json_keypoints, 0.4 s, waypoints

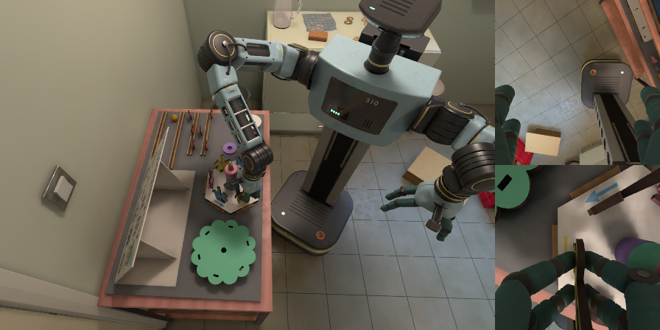R 438 -188 78, 11 -14 -98, -46 -89 7, 0, tips 18 -6 130, 19 9 130, -19 8 130, -19 -8 130. L 355 254 306, 0 0 -100, 0 -100 0, 112, tips 19 66 131, 19 -66 131, -19 -66 131, -19 66 131. Base. Camera 790 59 936, -45 -30 -84, -55 83 0
{"right": {"points": [425.4, -171.7, 196.1, 443.0, -179.5, 77.2, 433.8, -197.2, 78.7], "thumb": [18.4, -6.2, 129.8], "index": [18.6, 9.2, 129.9], "middle": [-18.6, 7.6, 130.5], "ring": [-18.6, -7.8, 130.2]}, "left": {"points": [355.7, 254.0, 426.5, 355.5, 188.2, 306.5, 355.4, 319.9, 306.5], "thumb": [18.6, 66.1, 131.0], "index": [18.6, -66.1, 131.0], "middle": [-18.6, -66.1, 131.0], "ring": [-18.6, 66.1, 131.0]}, "base": [0.0, 0.0, 0.000]}

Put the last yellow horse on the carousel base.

{"right": {"points": [441.1, -179.6, 192.9, 448.9, -181.6, 72.7, 439.7, -199.3, 74.1], "thumb": [18.3, 14.7, 117.0], "index": [18.6, -24.5, 105.8], "middle": [-18.6, -26.9, 105.1], "ring": [-18.6, 26.0, 105.0]}, "left": {"points": [355.7, 253.6, 426.6, 355.6, 187.8, 306.5, 355.6, 319.5, 306.7]}, "base": [-0.1, -0.1, 0.000]}
